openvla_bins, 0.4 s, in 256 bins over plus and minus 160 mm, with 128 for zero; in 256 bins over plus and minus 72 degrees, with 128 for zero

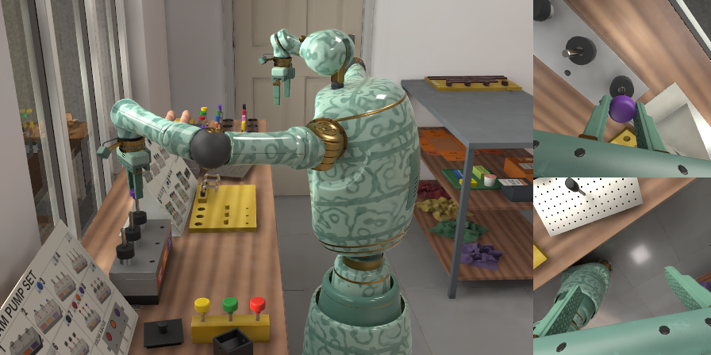R 58 -298 2219, 0 93 38, 32 -36 88, 110. L -348 38 1579, 0 93 37, -55 -31 77, 31. Base. Camera 807, 0 -93 -37

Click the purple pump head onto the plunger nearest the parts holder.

128 128 128 128 128 128 255 128 138 132 128 145 135 50 128 128 128
